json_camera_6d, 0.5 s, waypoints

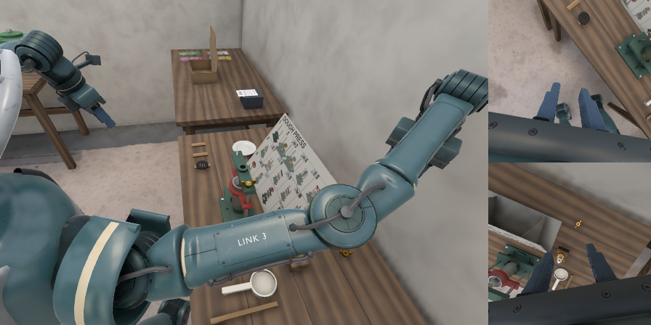R 355 21 546, -2 65 76, 76 50 -41, 50. L -383 -117 654, 15 52 84, 79 44 -42, 30. Base. Camera 749, 5 -74 -67
{"right": {"position": [0.355, 0.021, 0.546], "rotation": [0.645, -0.569, 0.510, 0.764, 0.502, -0.406], "gripper": 0.050}, "left": {"position": [-0.383, -0.117, 0.654], "rotation": [0.589, -0.729, 0.347, 0.793, 0.441, -0.420], "gripper": 0.030}, "base": [0.000, 0.000, 0.000]}

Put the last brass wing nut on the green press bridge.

{"right": {"position": [0.352, 0.151, 0.662], "rotation": [0.960, -0.173, 0.219, 0.277, 0.692, -0.666], "gripper": 0.050}, "left": {"position": [-0.383, -0.117, 0.654], "rotation": [0.589, -0.729, 0.348, 0.793, 0.441, -0.420], "gripper": 0.030}, "base": [0.000, 0.000, 0.000]}
